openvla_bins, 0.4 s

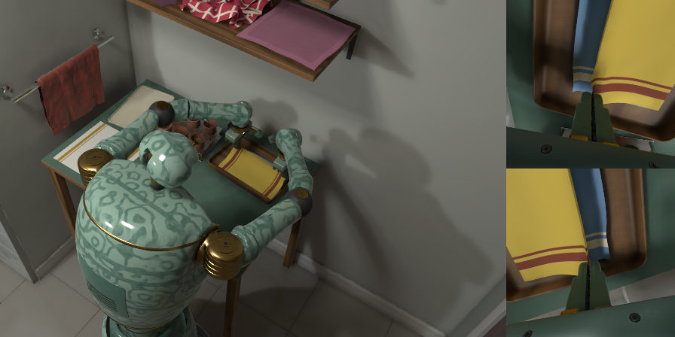R 123 21 1867, -1 58 81, 60 -64 47, 2. L -65 -94 1949, -10 52 85, -61 64 -46, 2. Base. Camera 1455, 8 -66 -75

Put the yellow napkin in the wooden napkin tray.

135 130 148 128 128 128 0 135 130 148 129 128 128 0 128 128 128
